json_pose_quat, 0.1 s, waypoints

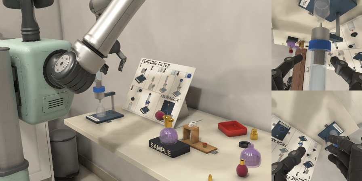R 438 45 300, 26 23 -94, -67 74 -1, 46, tips 0 -33 145, 23 31 146, 0 31 146, -23 31 146. L 477 279 194, 35 -75 -56, 91 42 0, 57, tips 0 38 144, 23 -102 129, 0 -37 146, -23 -103 129. Base. Camera -535 -1237 625, 63 73 -26, 75 -66 -5
{"right": {"position": [0.438, 0.045, 0.300], "rotation": [0.164, -0.355, 0.918, 0.060], "gripper": 0.046, "thumb": [0.000, -0.033, 0.145], "index": [0.023, 0.031, 0.146], "middle": [0.000, 0.031, 0.146], "ring": [-0.023, 0.031, 0.146]}, "left": {"position": [0.477, 0.279, 0.194], "rotation": [0.397, 0.478, 0.742, -0.253], "gripper": 0.057, "thumb": [0.000, 0.038, 0.144], "index": [0.023, -0.102, 0.129], "middle": [0.000, -0.037, 0.146], "ring": [-0.023, -0.103, 0.129]}, "base": [0.000, 0.000, 0.000]}

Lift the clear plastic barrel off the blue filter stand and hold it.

{"right": {"position": [0.438, 0.045, 0.299], "index": [0.023, 0.031, 0.147], "middle": [0.000, 0.031, 0.147], "ring": [-0.023, 0.031, 0.147]}, "left": {"position": [0.490, 0.263, 0.208], "rotation": [0.360, 0.489, 0.760, -0.231], "gripper": 0.048, "thumb": [0.000, 0.036, 0.144], "index": [0.023, -0.102, 0.130], "middle": [0.000, -0.032, 0.146], "ring": [-0.023, -0.102, 0.129]}, "base": [0.000, 0.000, 0.001]}
